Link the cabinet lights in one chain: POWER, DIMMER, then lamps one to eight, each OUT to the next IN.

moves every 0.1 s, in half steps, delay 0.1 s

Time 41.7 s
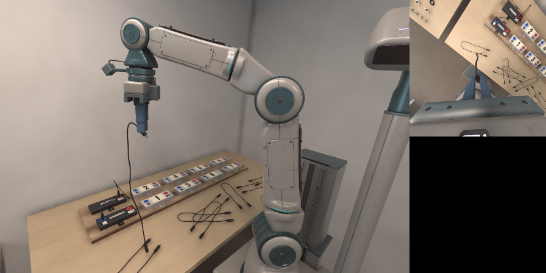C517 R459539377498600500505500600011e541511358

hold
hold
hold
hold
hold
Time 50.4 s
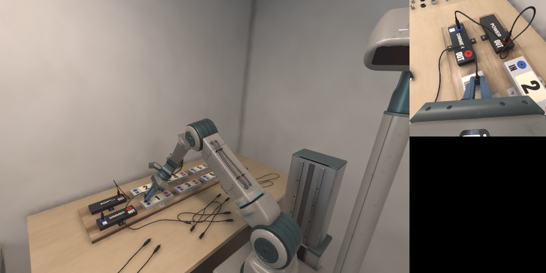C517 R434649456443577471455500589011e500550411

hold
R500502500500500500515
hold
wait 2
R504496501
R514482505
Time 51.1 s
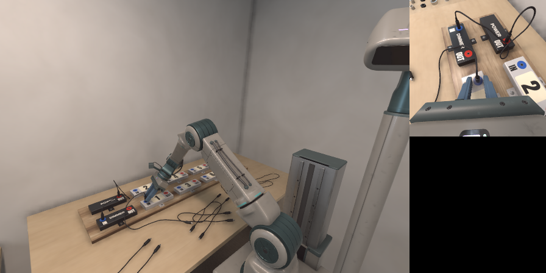C517 R434649456443577471455500589026e500550412

R523468510502500497500
R528460509506504489500
R528462503509508482500
R526470499510512473500
R525476496513514470500
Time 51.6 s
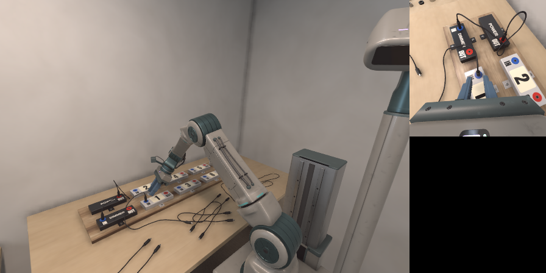C517 R440641457448582476457500590026e502543407

R528478493514514468500
R532480491512514467500
R532484487511514466500
R535490484511514466500
R541494478511514466500
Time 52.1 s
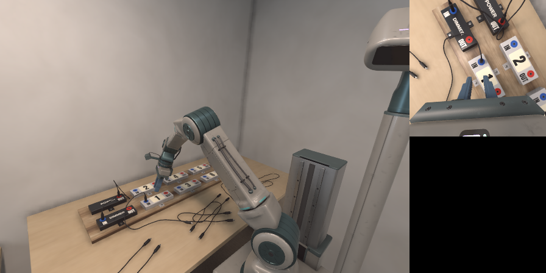C517 R448635455472595491469500595026e499536392

R544496475509514464500
R545500474506514465500
R547504470506514465500
R551508468506514465500
R552512467505512464500e468516456
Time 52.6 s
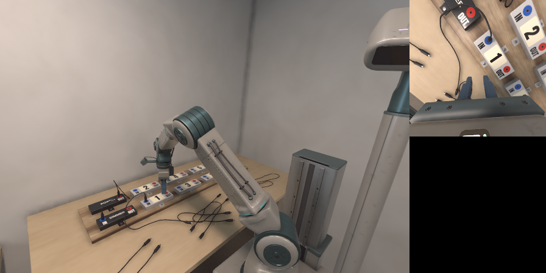C517 R459634449502600501482500598026e493535379

R552518467505514464500e466522459
R554520465504514465500e465526464
R555524464502514464500e464530468
R551528466502514464500
R548532466500514463500
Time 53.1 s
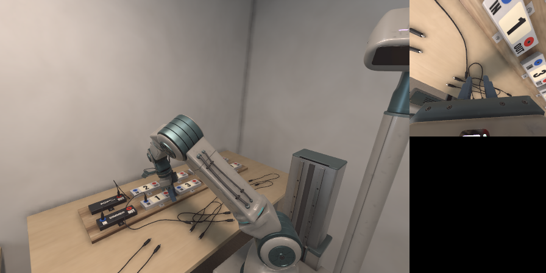C517 R474638440534594502494500600026e485540369

R546534469499514464500
R543538472499514464500
R535542476496514465500
R527544480496514465500
R518542486497512468500
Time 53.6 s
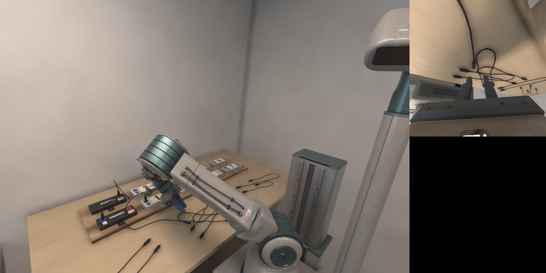C517 R485647433563578496507500600026e474554366

R510534493498510476500
R504522498498506486500
R503510500498502493500
R501504498
R500502500500500500500
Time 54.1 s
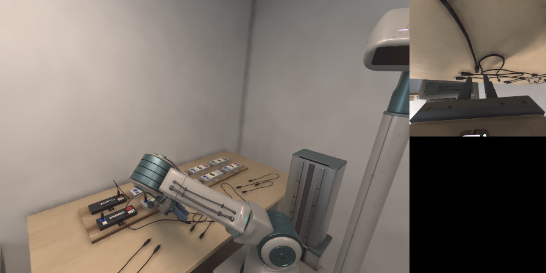C517 R488654431576564489514500599026e468567369

hold
R501506498500502500500
R505516494500508500500
R506526492500510500500
R504526495500508500500
R501520496e494514501
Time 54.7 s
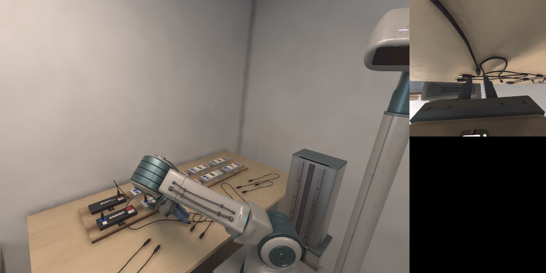C517 R489657430575564486518500598026e467568370

R499512494e495510494
R497506490502500501495
R497502488
R498502489
R499506492
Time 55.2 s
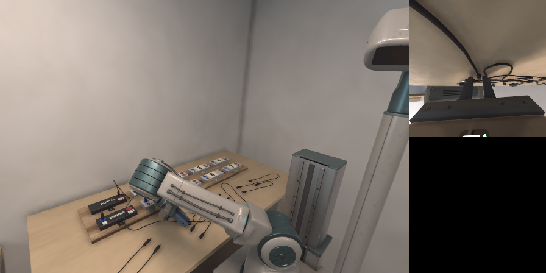C517 R488659428575564485520499598021e466570369

R500508497
R500508500
R500506500
R500504500
R500504500500500500496
hold
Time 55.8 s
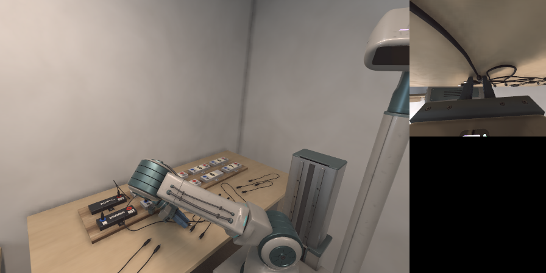C517 R488660427575564485520499598021e466570368

R500506500499500502479
hold
hold
hold
R500490503502496504500
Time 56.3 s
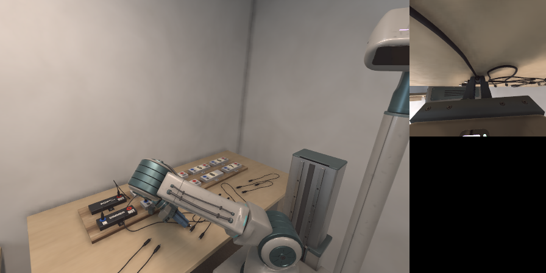C517 R488660426575564484520501598011e466570369

R498474503502492507500
R493458502504486515500
R486452505503478522500
R479450504502472527500
R475454506502472527500
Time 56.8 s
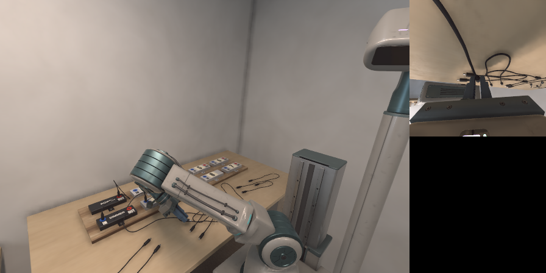C517 R487653427569572493510500599011e471559364

R468458506500474527500
R464460508498472526500
R457462510498472526500e543448490
R454466511497472528500e541454496
R452472511494474528500
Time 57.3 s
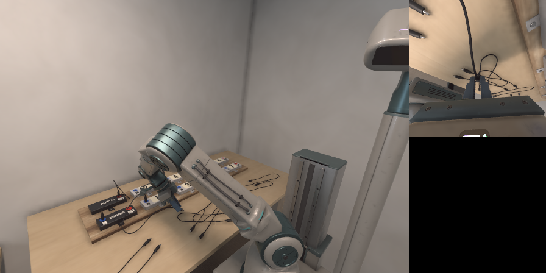C517 R478641429549587508485500599011e483542359

R449474512492474527500
R445476514491472526500
R443478512491472526500
R442482514491472526500
R440484513489472524500
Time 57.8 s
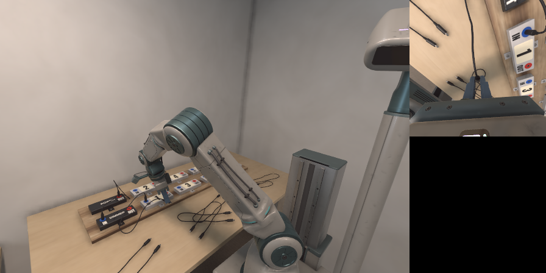C517 R464634432524597510460500592011e492533363

R439488514486474525500
R439492514485474524500
R439494514483472522500
R440498513483472522500
R442502511482474521500
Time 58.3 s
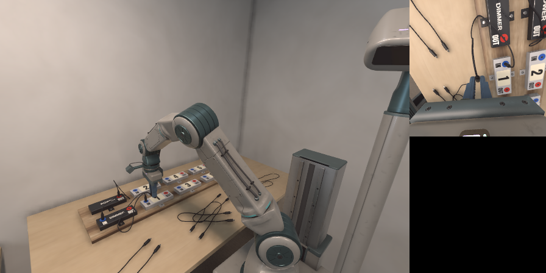C517 R448630436501600501439500579011e496532374

R443504512482474521500
R444506511481472518500
R447510510480472517500
R450514510478472516500
R454516511477474518500
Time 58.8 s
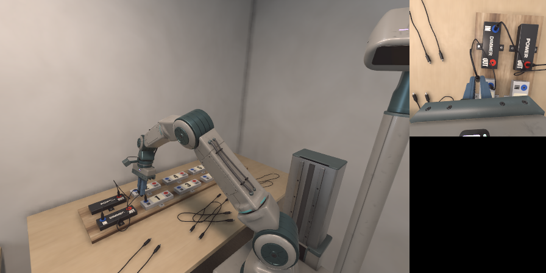C517 R433631439486597482421500561011e493539388

R458520509476474515500
R462524507476472515500
R466528505476472512500
R472528504474474511500
R479532502473474510500
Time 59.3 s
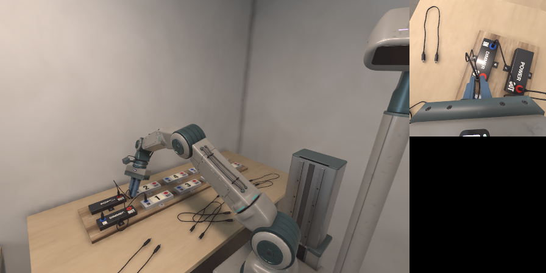C517 R422636441482588457408500539011e489555405

R484534501474474508500
R492530501481480506500
R496522499488488503500
R498512499
hold
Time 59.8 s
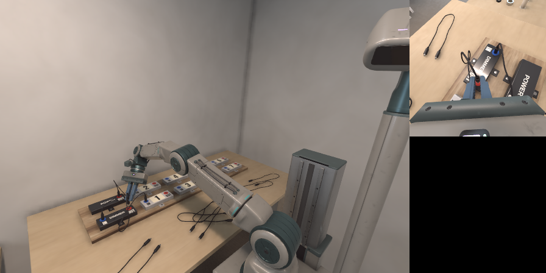C517 R418643442487577438402500521011e486577417

R501502498500500500500
hold
hold
R502506501
R503512500
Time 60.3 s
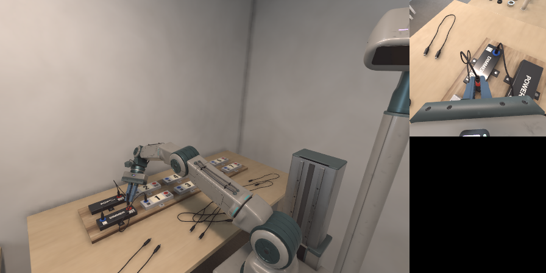C517 R418643442487577437402500520011e486578417

R503516500
R500516500
R500518500
R500520500
R500522500
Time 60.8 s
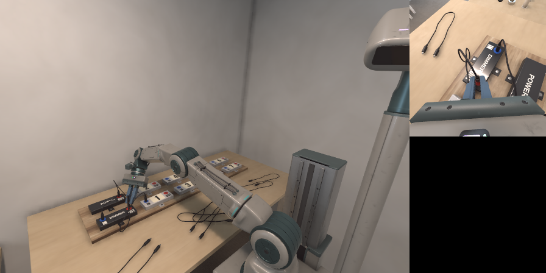C517 R419646442487577437402500520011e486579418

R502528501
R502532501
R502534501
hold
hold
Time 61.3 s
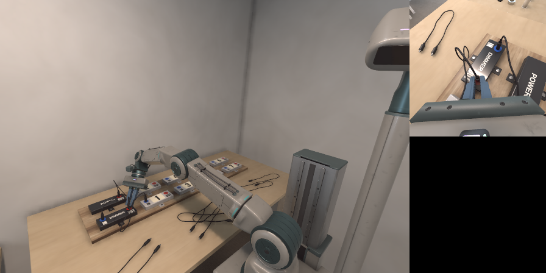C517 R419649442486576436402499520011e486581419

R501516498
R501506498
R503502500
R503498500
hold
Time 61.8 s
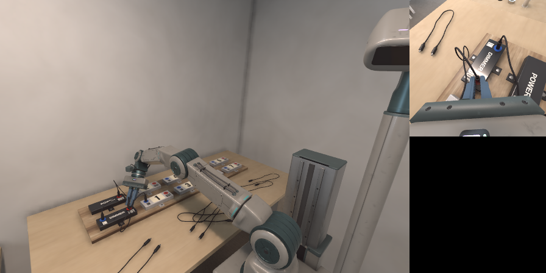C517 R419649442486576437402499521011e486580418

hold
R500500500500500500500
hold
hold
hold
R500502500500500500515
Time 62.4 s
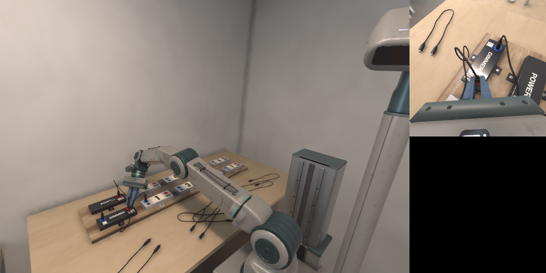C517 R418649442486577437402500521011e486580418

hold
hold
hold
R503496502
R506480512
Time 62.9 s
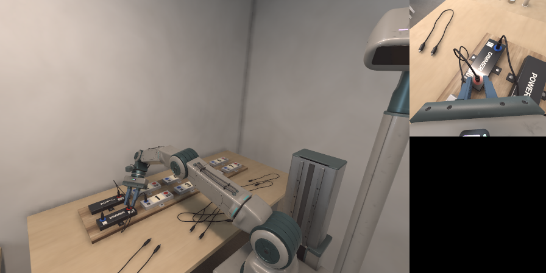C517 R418649442486577437402500521026e486580418

R507466520504500498500
R510460520512502497500
R513460512524502495500
R516464502532504494500
R519472492536506492500
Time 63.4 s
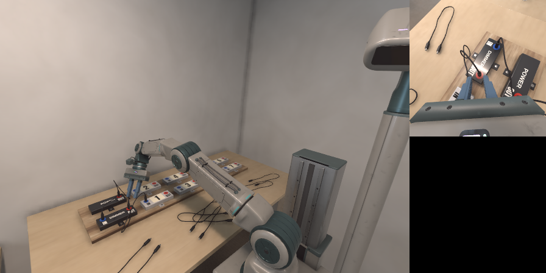C517 R421640446488584447402500522026e487573416

R522478484537506490500
R527480478538506489500
R531484468538506489500
R534488461538506489500
R538492453538504489500
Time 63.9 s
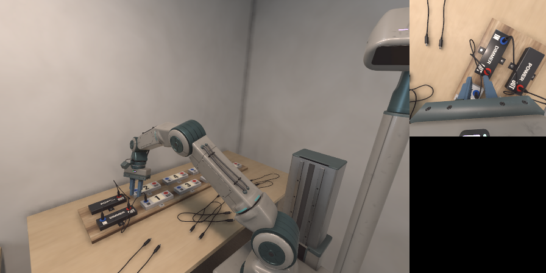C517 R428634440494597479404500527026e489548396

R541498446537504488500
R546502439537506488500
R548508433537506488500
R548512429537506488500e516468392
R551518426535506486500e510482390
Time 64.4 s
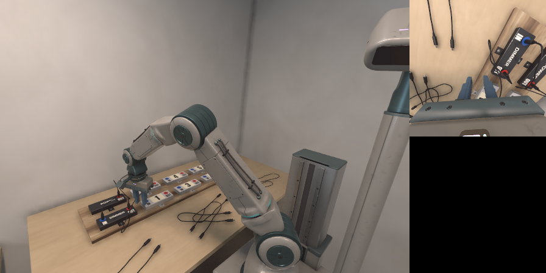C517 R440634424503599513405499532026e494532370

R551522426535506486500
R551526426536506485500
R548532426536506485500
R546538429536506485500
R541542436535506484500
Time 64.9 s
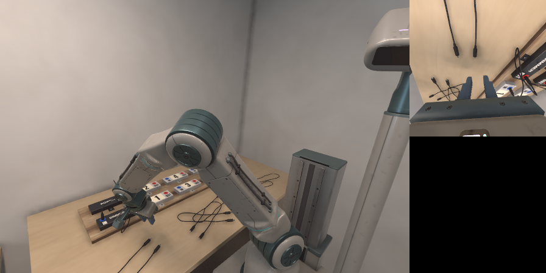C517 R453641405516589543407499537026e496531341

R535544446535506484500
R527548458536506485500
R520546470532506487500
R510538483524504488500
R504524495515502494500
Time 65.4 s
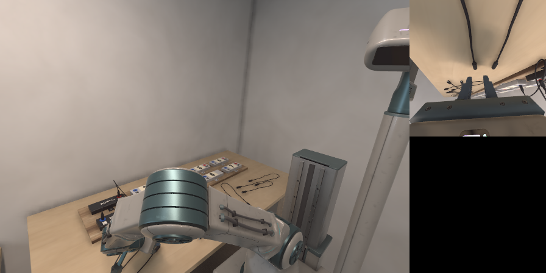C517 R461652394530568567409499541026e490549313

R500514500507502498500
hold
R500502500
hold
R502506501
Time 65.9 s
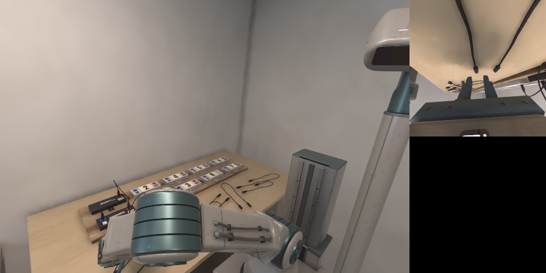C517 R461654394532564570409499542026e488555309

R504518505498498499500e494514495
R507526508e489520494
R505528504e488520496
R503524502e490516500
R499520502e493512500
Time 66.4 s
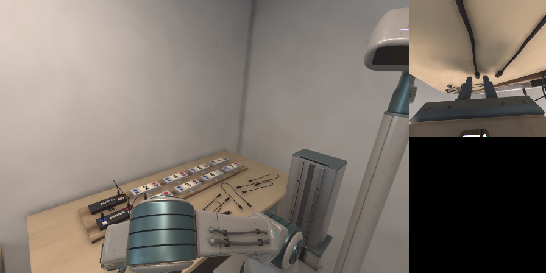C517 R462659395532564570409500541026e486558308

R500512500e496508499
R500506500e498502499
R500504500500498500494
hold
R500506500500500500500
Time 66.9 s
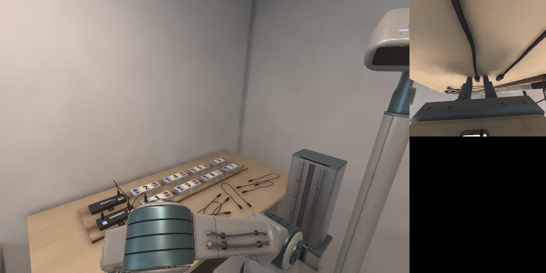C517 R462660395531564570409500541020e485560308

hold
R497506500499500502480
hold
hold
hold
R498490503498500503500
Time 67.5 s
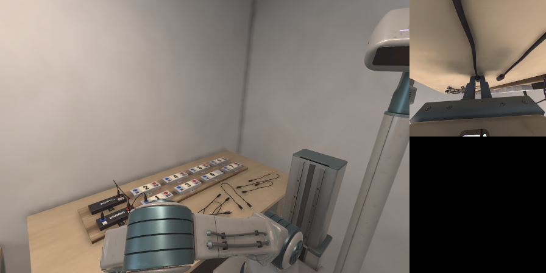C517 R462660394532564570409500541010e485560308

R498472509491502506500
R500456520481508508500
R500450530472510514500
R498450543468512516500
R499454552467512518500
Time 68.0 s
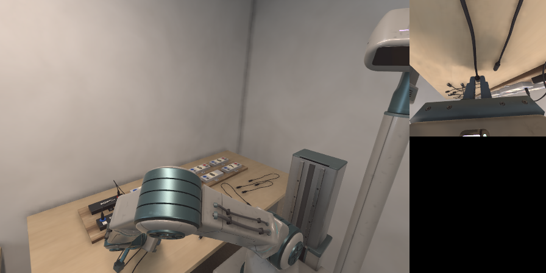C517 R462652398530574560411500545010e488547319

R498458563468512519500
R494462571468512519500
R496468579470512520500
R495472584470512520500
R496476589469512522500
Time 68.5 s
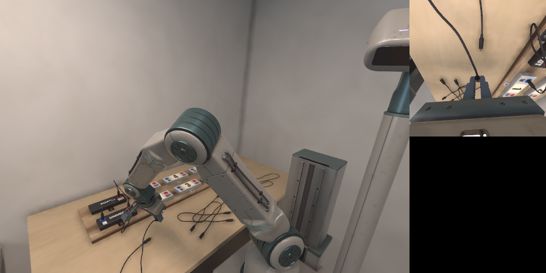C517 R461641415521592532416500555010e496530349

R494478591470512523500
R495484594472512524500
R495488594472512524500e505516596
R495492594472512524500
R493496592472512524500
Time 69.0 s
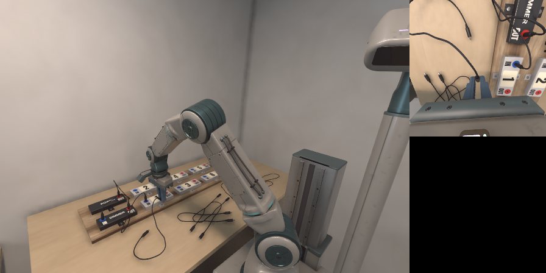C517 R459635439503600504423500564010e500530376

R496502589474512525500
R496506585475512526500
R494510578475512526500
R494514571474512528500
R496520562476514529500
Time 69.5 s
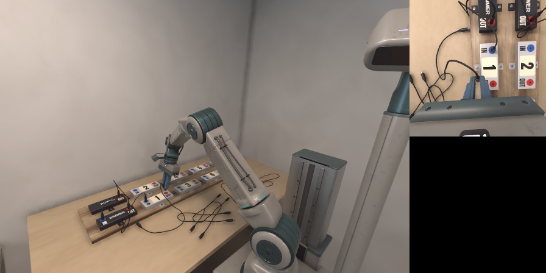C517 R457635462480596481431500572010e502540402

R496522552476514529500
R496526539477512528500
R498530529480512527500
R500526517484510521500
R500520507489506514500
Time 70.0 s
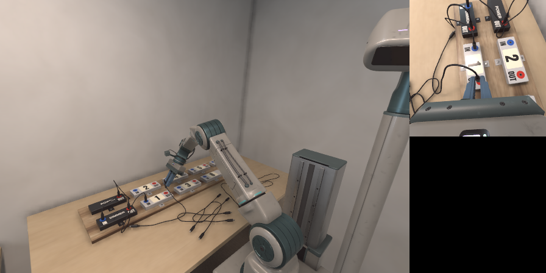C517 R456641474454582465439500579010e509553422

hold
hold
hold
hold
hold
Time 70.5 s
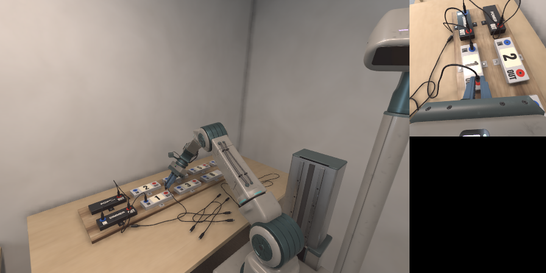C517 R456643475448577462441500581010e511555425

hold
R501504498
hold
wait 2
R498506499
R498512499
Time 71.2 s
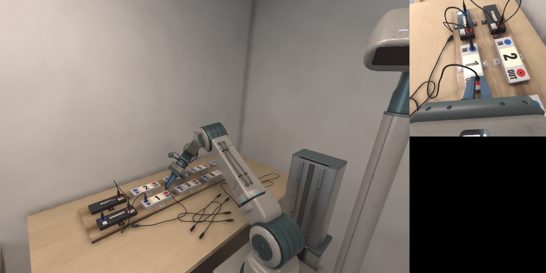C517 R456644475448577462441500581010e511555425

R500516497
R500516497
R500518500
R500520500
R500522500
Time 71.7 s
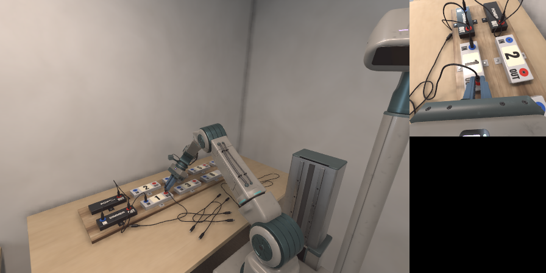C517 R455647475448577462441500581011e511557426

R500526500
R500528500
R500526500
hold
hold
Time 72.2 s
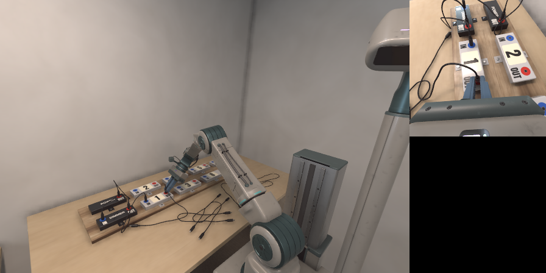C517 R455649475447576462441500581010e511559427

R501516498
R501508498
R501502498
R501500498
hold
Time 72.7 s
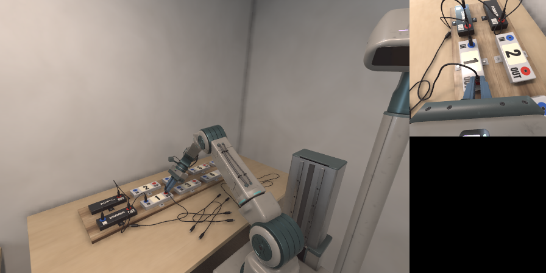C517 R455649475448576462441500581010e511558427

R501500498500500500500
hold
hold
R501500498500500500516
hold
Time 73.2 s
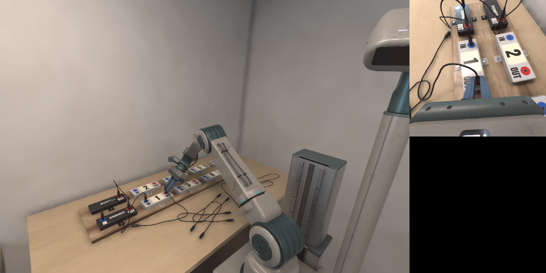C517 R455649475448577463442500581010e511558426

hold
hold
R505494504
R513480510e500494497
R519468512501504498500e503482490
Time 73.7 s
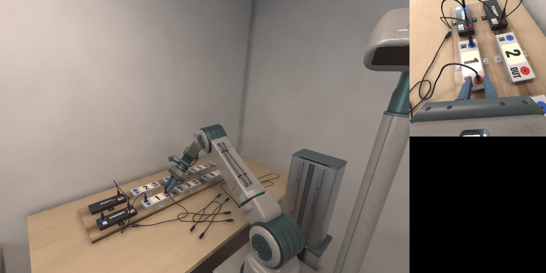C517 R456648475448577463442500581026e511557426

R516464509504514495500
R512468507504524491500
R509474504506532489500
R506480502507534488500
R506482499505536486500
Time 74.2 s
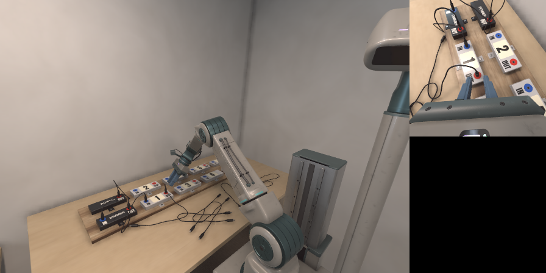C517 R460640478447581476458500591026e512549420

R504482498504536485500
R502484497504536485500
R501484496504536485500
R499484494502536484500
R499484494502534484500
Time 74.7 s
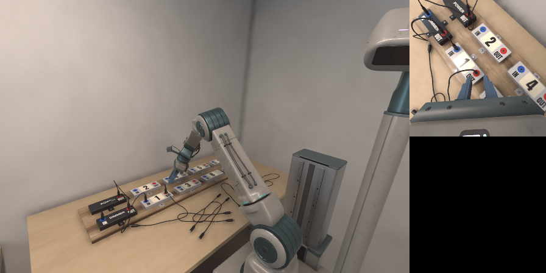C517 R460635477454589495490500599026e509539408

R499486492499534484500
R497486490499536484500
R497488488499536484500
R497488488498536486500
R497488488495536486500
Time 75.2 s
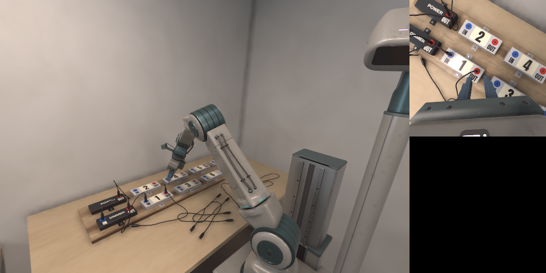C517 R460631474468594507522500598026e504535397

R495490486494536485500
R490492483494536485500
R490492483492536487500
R492494481492534487500
R492496481492534487500
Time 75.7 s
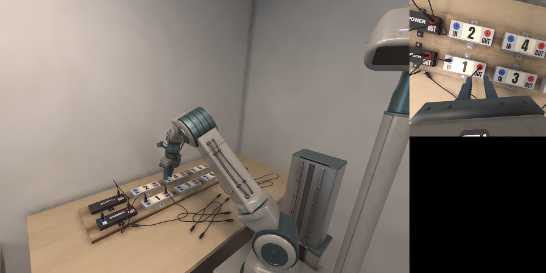C517 R458628470483598510553500585026e496537388

R488496479491536488500
R488496479490536490500e468524483
R487496478490536490500
R486500475487536490500
R486500475486536492500
